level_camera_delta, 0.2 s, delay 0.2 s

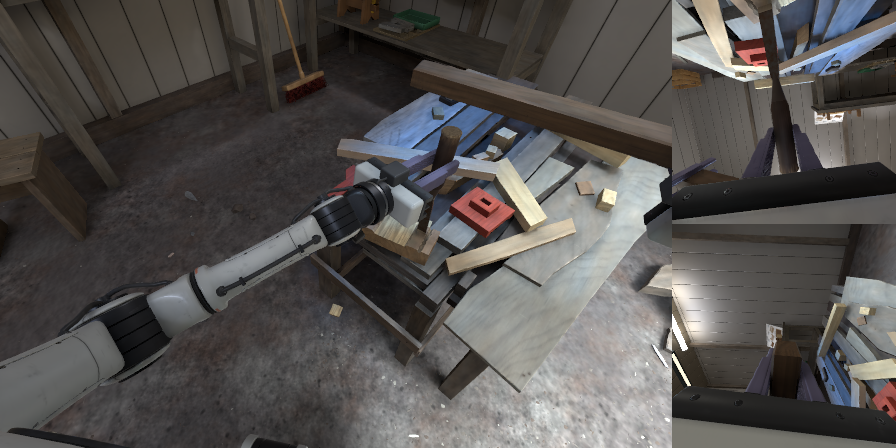R 485 248 376, 47 -1 88, -10 99 6, 31. L 198 375 478, 77 8 64, -64 1 77, 32. Base. Head 10 49. Camera 1046, 0 75 66, 100 0 0

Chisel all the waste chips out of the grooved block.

R499550502493500487470 L500505500499500501490 B500500500 E500501
